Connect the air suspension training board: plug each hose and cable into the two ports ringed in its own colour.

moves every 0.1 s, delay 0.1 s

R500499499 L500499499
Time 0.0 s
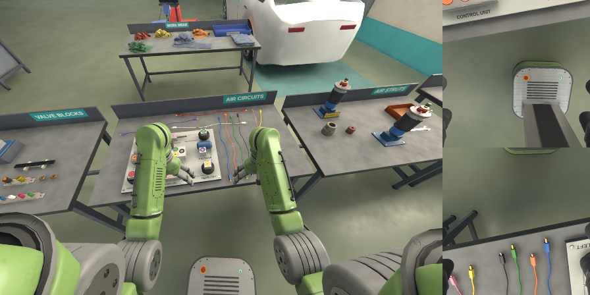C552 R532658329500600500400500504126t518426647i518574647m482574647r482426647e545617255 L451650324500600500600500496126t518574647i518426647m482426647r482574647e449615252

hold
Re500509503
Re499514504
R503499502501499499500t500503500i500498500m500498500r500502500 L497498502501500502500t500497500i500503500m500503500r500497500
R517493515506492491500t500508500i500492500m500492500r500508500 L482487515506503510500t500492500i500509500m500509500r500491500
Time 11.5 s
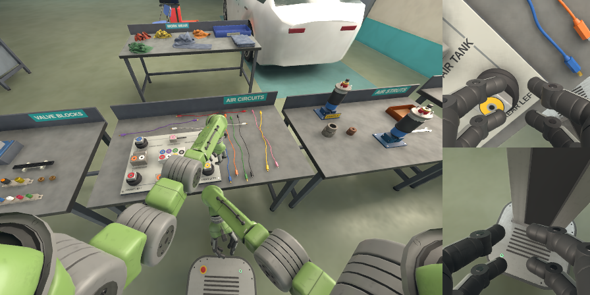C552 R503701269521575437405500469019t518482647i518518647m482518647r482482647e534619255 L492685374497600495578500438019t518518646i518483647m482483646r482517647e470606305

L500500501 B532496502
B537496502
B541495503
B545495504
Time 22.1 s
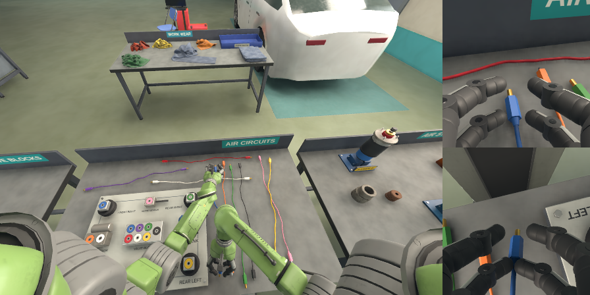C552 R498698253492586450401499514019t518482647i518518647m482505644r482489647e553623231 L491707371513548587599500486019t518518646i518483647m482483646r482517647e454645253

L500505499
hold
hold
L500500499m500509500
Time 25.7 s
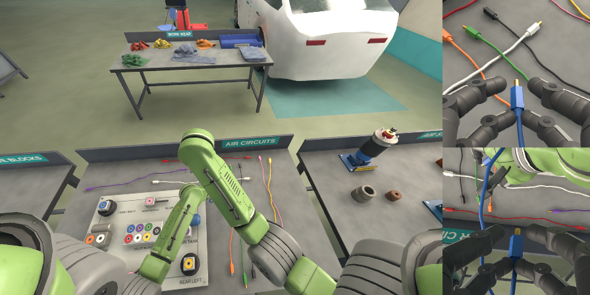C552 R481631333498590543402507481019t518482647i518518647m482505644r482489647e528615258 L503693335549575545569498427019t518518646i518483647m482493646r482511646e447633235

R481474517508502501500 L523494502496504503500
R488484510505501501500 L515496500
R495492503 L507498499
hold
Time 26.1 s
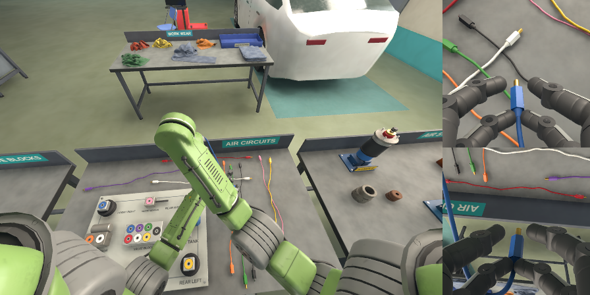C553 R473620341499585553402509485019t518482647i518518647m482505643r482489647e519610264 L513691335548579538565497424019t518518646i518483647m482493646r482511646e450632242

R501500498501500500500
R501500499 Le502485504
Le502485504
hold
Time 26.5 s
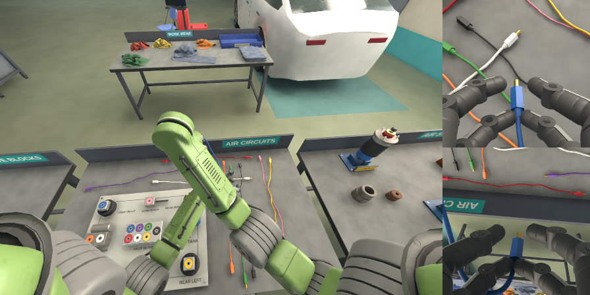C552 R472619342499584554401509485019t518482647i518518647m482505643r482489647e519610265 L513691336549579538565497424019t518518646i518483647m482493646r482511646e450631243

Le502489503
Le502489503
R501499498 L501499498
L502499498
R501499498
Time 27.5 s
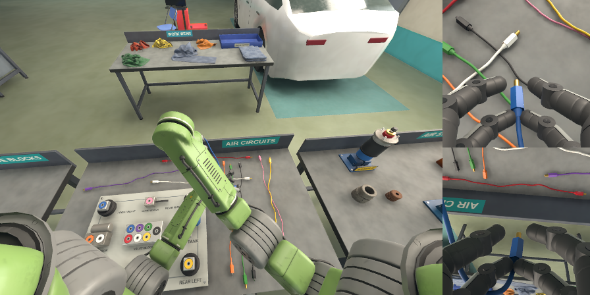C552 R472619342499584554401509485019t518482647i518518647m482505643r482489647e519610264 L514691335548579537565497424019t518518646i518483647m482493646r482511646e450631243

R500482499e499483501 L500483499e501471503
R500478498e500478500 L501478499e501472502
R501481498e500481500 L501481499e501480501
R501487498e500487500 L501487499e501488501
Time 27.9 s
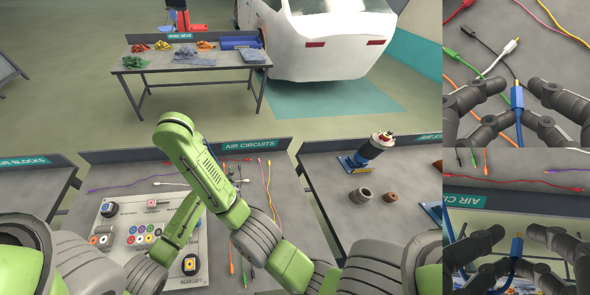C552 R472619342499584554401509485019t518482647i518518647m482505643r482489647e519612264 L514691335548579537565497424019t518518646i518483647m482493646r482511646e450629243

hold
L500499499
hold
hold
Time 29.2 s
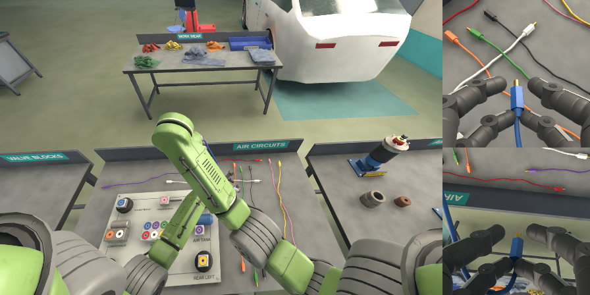C553 R471619341499584554401508485019t518482647i518518647m482505643r482489647e517610264 L512691335548579538565497424019t518518646i518483647m482493646r482511646e449628242

B484559522
B483560522
B483560522
B484558521
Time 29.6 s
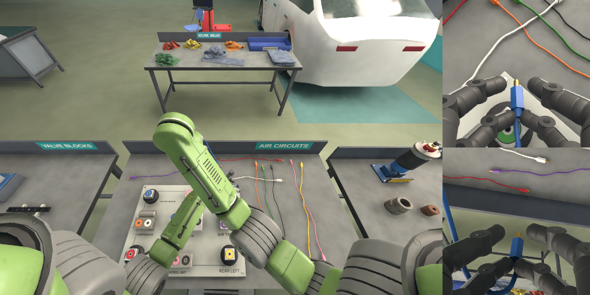C553 R472620342499584554401509485019t518482647i518518647m482505643r482489647e519611264 L514691335548579537565497424019t518518646i518483647m482493646r482511646e450628243

B485555520
B487549519
B489543516
B491535513
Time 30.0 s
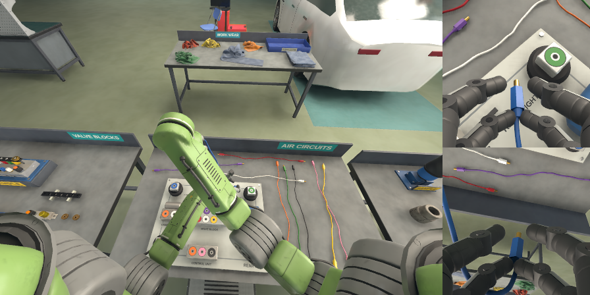C552 R473619342500584554402509485019t518482647i518518647m482505643r482489647e520611265 L514691335549579538565496424019t518518646i518483647m482493646r482511646e452628243

L504500500500500501500 B493526510
B495516507
B498507502
hold
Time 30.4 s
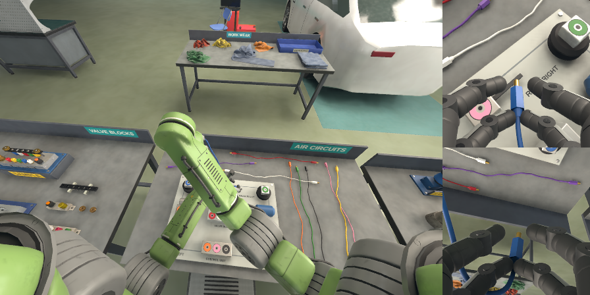C552 R474620342500584554402509485019t518482647i518518647m482505643r482489647e521611265 L515691335549579537564496424019t518518646i518483647m482493646r482511646e453628244

hold
hold
hold
hold
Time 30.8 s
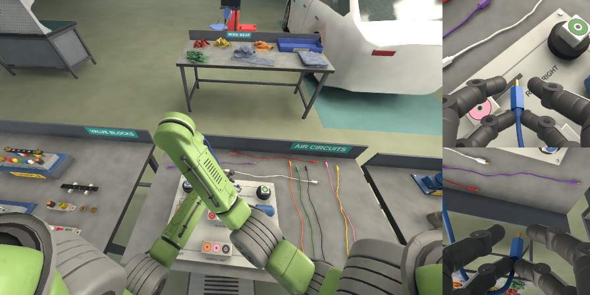C552 R472619342499584554401508485019t518482647i518518647m482505643r482489647e518611264 L513691335548579537565497424019t518518646i518483647m482493646r482511646e450628243

hold
hold
hold
hold
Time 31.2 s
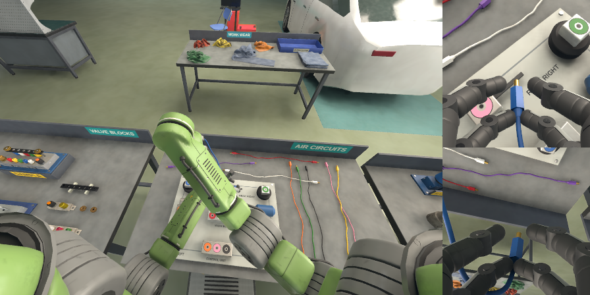C552 R472619342499584554402509485019t518482647i518518647m482505643r482489647e519611264 L514691335548579537565497424019t518518646i518483647m482493646r482511646e451628243

R498501498498503500500 L498499497497502504500
R493502497495507500500 L493498493493504508500
R486504495492511499500 L488497489489507514500
R481504493489515499500 L484497486486510520500
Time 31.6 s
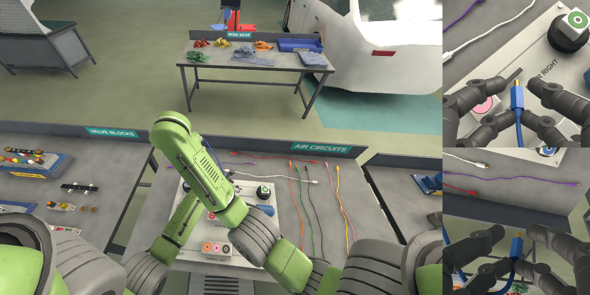C552 R471620341502586551401508489019t518482647i518518647m482505643r482489647e517608266 L512691334545583532563497422019t518518646i518483647m482493646r482511646e451627245

R479503490488517500500 L482497484484512523500
R480501488489516501500 L481498484484513525500
R484500487491513502500 L483498483484513526500
R488498488494510502500 L484498483485513527500
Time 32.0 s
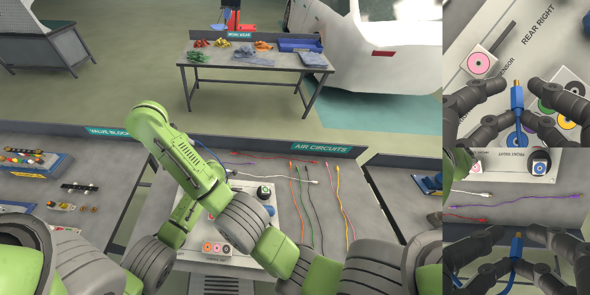C553 R463622337512593535401509511019t518482647i518518647m482505643r482489647e509596270 L504691327520598508550497414019t518518646i518483647m482493646r482511646e456622254

R494498492497506501500 L486499484487513527500
R498498495498502501500 L488501485488514528500
L491505488489515527500
Rm500504503 L495510491491514524500
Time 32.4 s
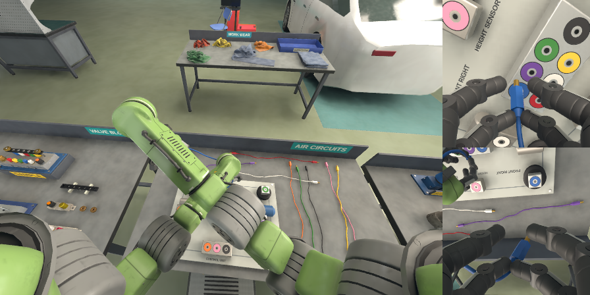C552 R459622334514595527402508520019t518482647i518518647m482499640r482487648e506590271 L496691321482598489535496406019t518518646i518483647m482493646r482511646e465616264

L497512495495509516500
L499513497498505509500
L499508497
hold
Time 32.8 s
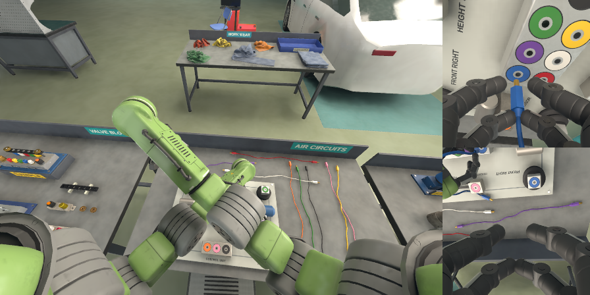C553 R459622334513595527402508520019t518482647i518518647m482506644r482493646e506590271 L494696318457589485522495403019t518518646i518483647m482493646r482511646e474616271

hold
Rm500496498
hold
hold
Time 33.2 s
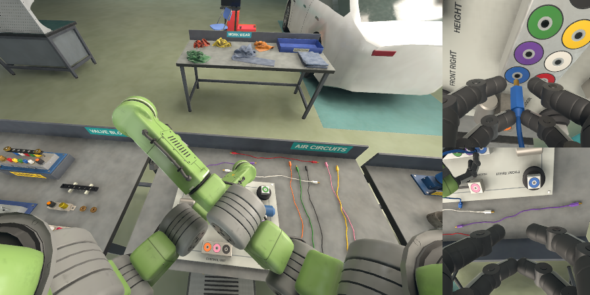C552 R459622334513595527402508520019t518482647i518518647m482507645r482495645e506590271 L494696318456589486522495403019t518518646i518483647m482493646r482511646e474617271

hold
hold
hold
L499501497500500501500
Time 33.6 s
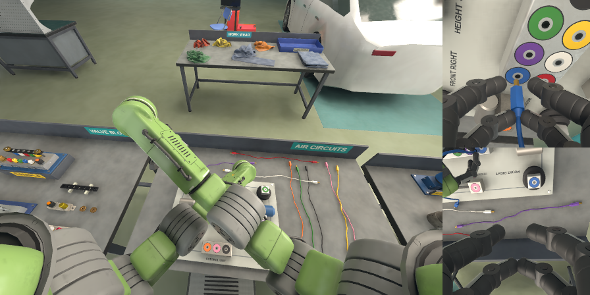C553 R459622334513595527402508520019t518482647i518518647m482507645r482495645e506590271 L494696318456589486522495403019t518518646i518483647m482493646r482511646e474617271

L498503496499500502500
L499502497499500502500e502503501
Le501503501
hold
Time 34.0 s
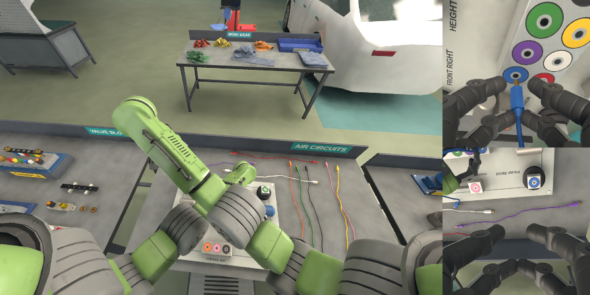C552 R459621334513595527402508520019t518482647i518518647m482507645r482495645e506590271 L493697317454588485522494403019t518518646i518483647m482493646r482511646e475617271

hold
hold
hold
hold
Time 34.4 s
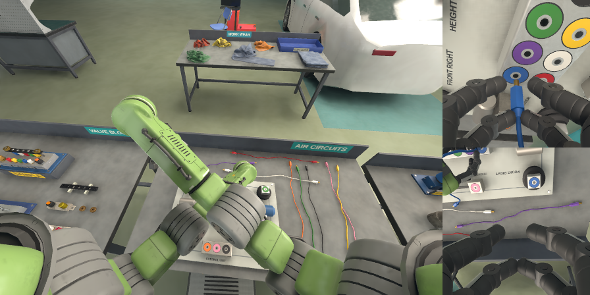C553 R459621334513595527402508520019t518482647i518518647m482507645r482495645e506590271 L493696317454587485522494403019t518518646i518483647m482493646r482511646e475617271

hold
L500502499501500500500
L501504499502500500500
L501506498
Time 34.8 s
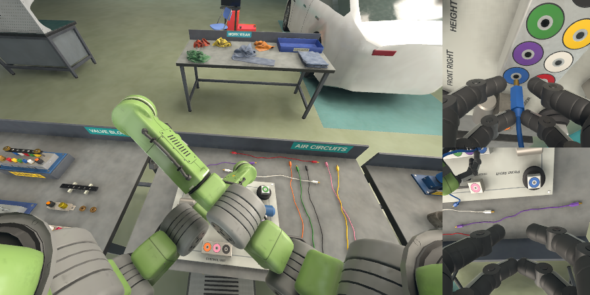C553 R459621334513595527402508520019t518482647i518518647m482507645r482495645e506590271 L493697317454588485522495403019t518518646i518483647m482493646r482511646e475617271

L500506498
L499508499503500501500
L499509499505500501500
L498515497
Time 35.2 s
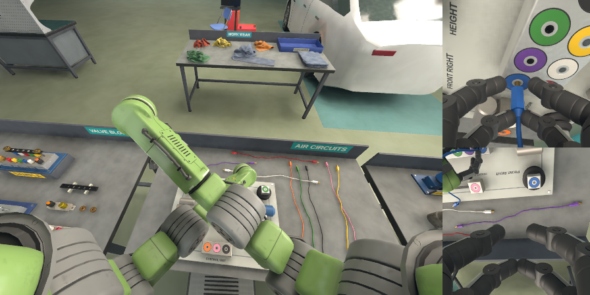C553 R459621334513595527402508520019t518482647i518518647m482507645r482495645e506590271 L493700318453588488522499402019t518518646i518483647m482494645r482512646e475619270

L497522496m500505497
L497522497m500507495
L496521497m500510493
L497520497m500515491
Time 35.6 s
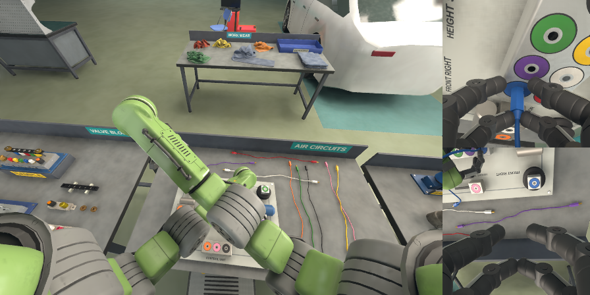C552 R459621335513595528402508520019t518482647i518518647m482507645r482495645e506590273 L492703319452587490522501402019t518518646i518483647m482492644r482511644e475621272

Lm500520491
Lm500518494
hold
hold
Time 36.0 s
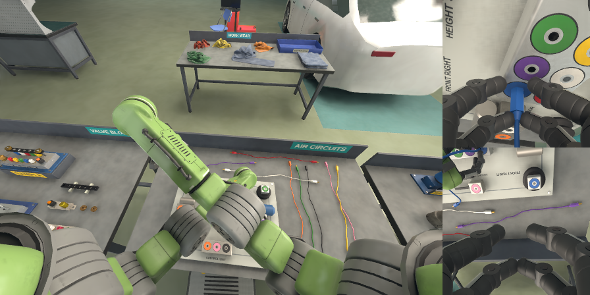C552 R459621335513595528402508520019t518482647i518518647m482507645r482495645e506590273 L492703319451587490522501402019t518518646i518483647m482492643r482512643e476621273

L497519496
L497518496
L499512497
L500505498
L501499499
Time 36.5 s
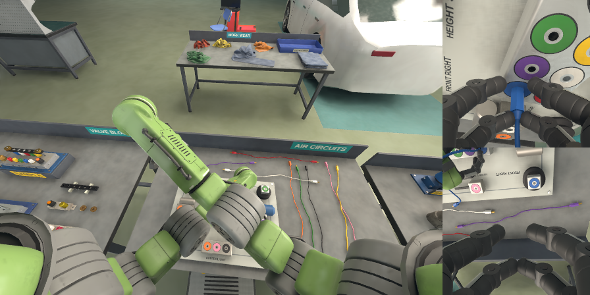C552 R459621335513595528402508520019t518482647i518518647m482507645r482495645e506590273 L493703319451587490522501402019t518518646i518483647m482492644r482511645e476620272

L502495500m500507498
L502495500m500511495
Lm500514492
Lm500518489
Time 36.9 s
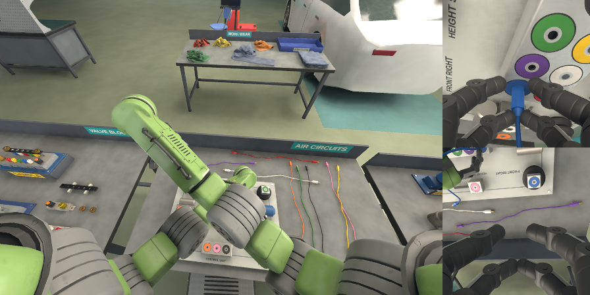C553 R459621334513595527402508520019t518482647i518518647m482507645r482495645e506589271 L493702317453588489522500402019t518518646i518483647m482492646r482511647e475619269

Lm500521488
Rm500510502r500488502 Lm500500498r500507500
R500504500502498500500 L501499499m500487501r500509500
R500507502504497499500 L501498499m500485501r500509499
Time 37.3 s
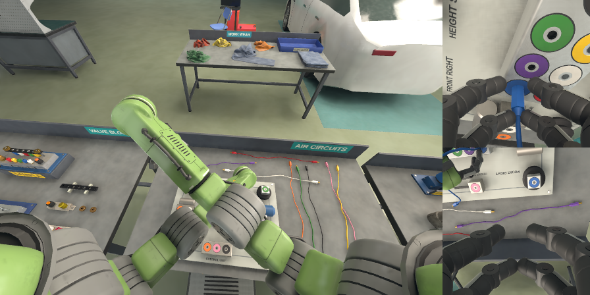C553 R459621334513595528402508519019t518482647i518518647m482510645r482491645e506589271 L493702317454588490522500402019t518518646i518483647m482493645r482513647e474620269

R501507501504497499500m500505501 L505492500r500505500
R501504500503498500500 L512484504500500498500m500497501r500501500
R501502500502498500500 L523479514502498493500r500498500
L530479523503497488500m500503500r500498500
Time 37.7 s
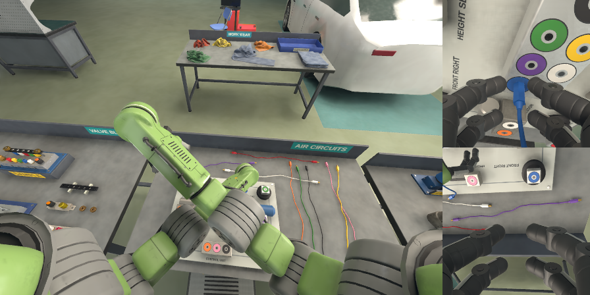C552 R459623335513594533402508516019t518482647i518518647m482517647r482483647e507594270 L496698319456589490522500402019t518518646i518483647m482480647r482519646e475618270

L533487531505496483500
L532496535506496480500
L531500536506496480500
L530502534506496480500
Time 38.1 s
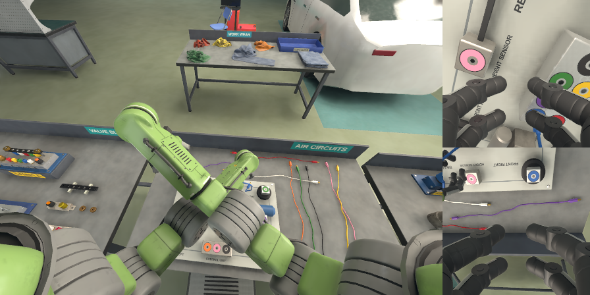C553 R459624335513594533401508515019t518482647i518518647m482517647r482483647e507595270 L510694332479598495528500404019t518518646i518483647m482482647r482518646e477616275

L528503532506496481500
L524504528506496483500
L517503520505497488500
L511502511503498492500
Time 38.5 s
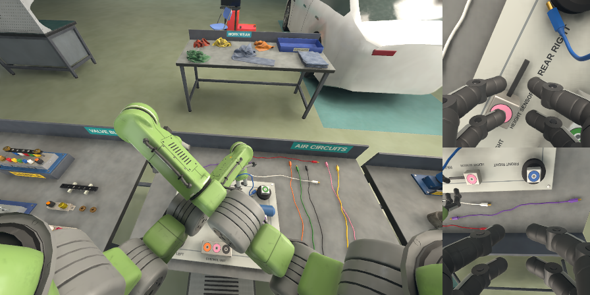C553 R459624335513594533401508515019t518482647i518518647m482517647r482483647e506595270 L522695346505600502533500406019t518518646i518483647m482482647r482518646e477617281

R500499498 L505501505
hold
hold
hold
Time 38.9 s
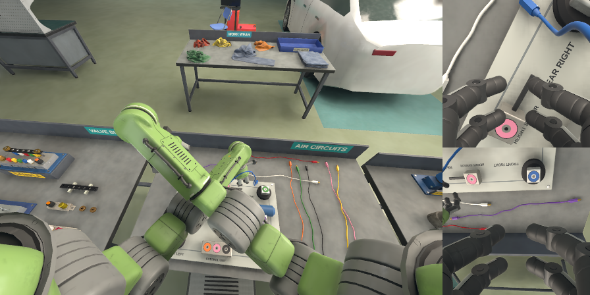C553 R459624335513594533401508515019t518482647i518518647m482517647r482483647e506595270 L524696348510599504534500406019t518518646i518483647m482482647r482518646e477617282

hold
hold
hold
L500500497
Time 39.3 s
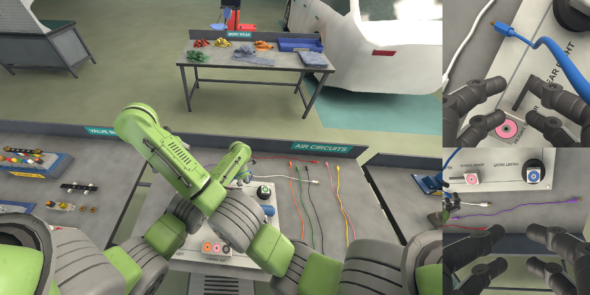C553 R459624335513594533401508515019t518482647i518518647m482517647r482483647e506594270 L524696348510599504534500406019t518518646i518483647m482482647r482518646e476617282

hold
hold
hold
hold
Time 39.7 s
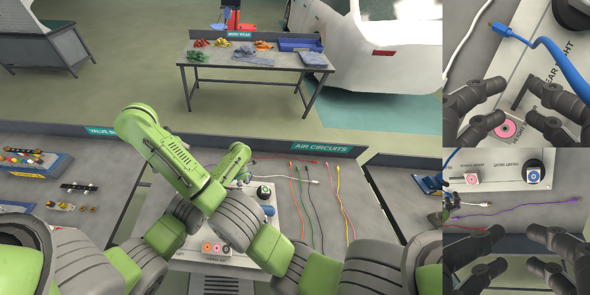C553 R459624335513594533401508515019t518482647i518518647m482517647r482483647e506594270 L524696348510599504534500406019t518518646i518483647m482482647r482518646e476618282

B502499497
B504496492
B505495490
hold
hold
